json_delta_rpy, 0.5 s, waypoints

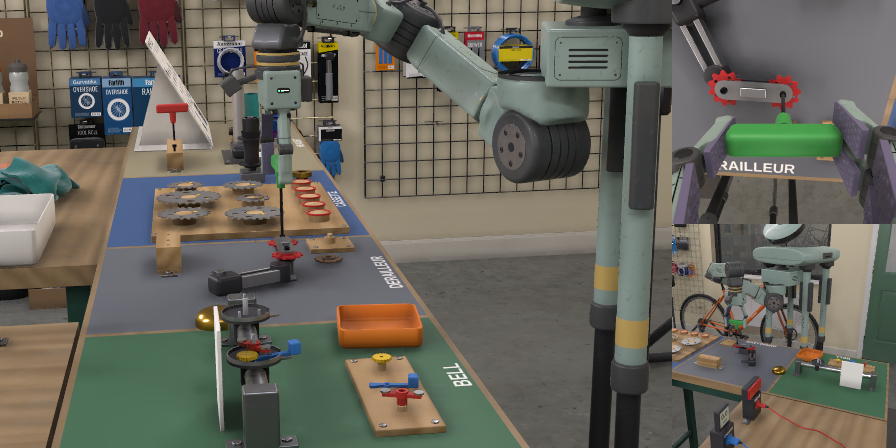R 608 72 150, 0 0 -100, 33 -94 0, 73. Base. Camera 309 1680 452, 13 -96 -23, -99 -13 -1

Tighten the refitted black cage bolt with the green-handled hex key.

{"arm": {"position": {"x": -1.7, "y": 1.1, "z": -1.1}, "rotation": {"roll": -0.2, "pitch": 0.2, "yaw": -69.9}, "grip": 0.53}}
